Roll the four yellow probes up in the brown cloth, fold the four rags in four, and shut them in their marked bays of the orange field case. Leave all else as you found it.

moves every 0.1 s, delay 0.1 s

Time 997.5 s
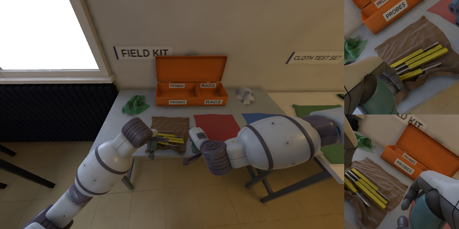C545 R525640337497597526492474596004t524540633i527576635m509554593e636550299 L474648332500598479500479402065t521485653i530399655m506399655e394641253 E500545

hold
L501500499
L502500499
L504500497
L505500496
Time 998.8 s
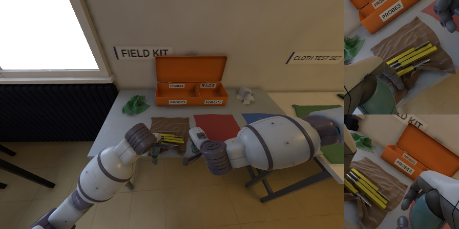C545 R525640337497597526492474596004t524540633i527576635m509554593e636550299 L479649326500598480500480402065t521485653i530399655m506399655e396643251 E500545

L502500489
L502500490
L502500490
L501500490
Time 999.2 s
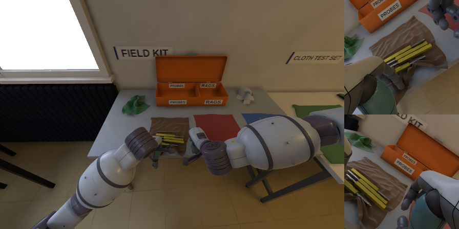C545 R525640337497597526492474596004t524540633i527576635m509554593e636550299 L480649322500598480500480402065t521485653i530399655m506399655e396644248 E500545

L500500489
L500500489
L500500491
L500500492
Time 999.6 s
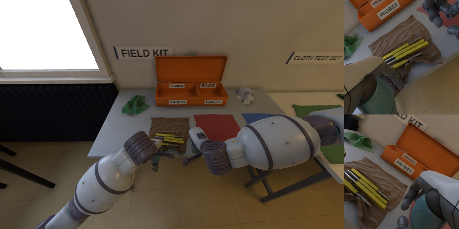C545 R525640337497597526492474596004t524540633i527576635m509554593e636550299 L480649317500598479500479402065t521485653i530399655m506399655e396644246 E500545

L500500494
L500501496
hold
hold
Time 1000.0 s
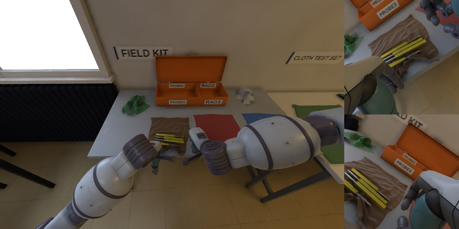C545 R525640337497597526492474596004t524540633i527576635m509554593e636550299 L480649315500598479500479402065t521485653i530399655m506399655e395645244 E500545

L500500500
hold
L500499500
L499497500
L498494500e498498506
L496490500500499501500e498497508
